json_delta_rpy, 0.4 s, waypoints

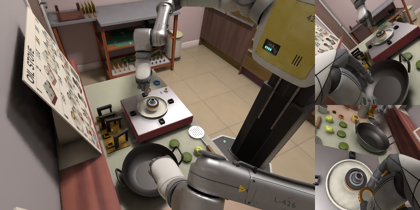R 536 -281 137, -9 -7 -99, 51 86 -11, 16, tips 16 27 122, 18 70 122, 7 49 68, -11 47 60. L 666 141 158, 0 -20 -98, 1 98 -20, 26, tips 15 -30 134, 25 -71 135, 7 -72 135, -11 -43 71. Base. Camera 799 350 699, -32 -64 -69, -90 44 1

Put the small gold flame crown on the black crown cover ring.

{"right": {"position": {"x": -2.9, "y": 50.3, "z": 22.8}, "rotation": {"roll": -0.3, "pitch": 0.9, "yaw": 0.0}, "grip": 0.01, "thumb": {"thumb_x": 1.5, "thumb_y": 21.2, "thumb_z": -7.4}, "index": {"index_x": 3.2, "index_y": -18.4, "index_z": -8.2}, "middle": {"middle_x": 0.0, "middle_y": -0.8, "middle_z": 0.6}, "ring": {"ring_x": 0.0, "ring_y": -0.6, "ring_z": 0.1}}, "left": {"position": {"x": 0.2, "y": 0.4, "z": -0.2}, "thumb": {"thumb_x": 0.2, "thumb_y": 0.3, "thumb_z": -0.5}, "index": {"index_x": 0.0, "index_y": -0.2, "index_z": 0.0}, "middle": {"middle_x": 0.0, "middle_y": -0.2, "middle_z": 0.1}, "ring": {"ring_x": 0.0, "ring_y": 0.0, "ring_z": 0.1}}, "base": {"forward": -0.1, "left": 0.1, "turn_left": 0.0}}
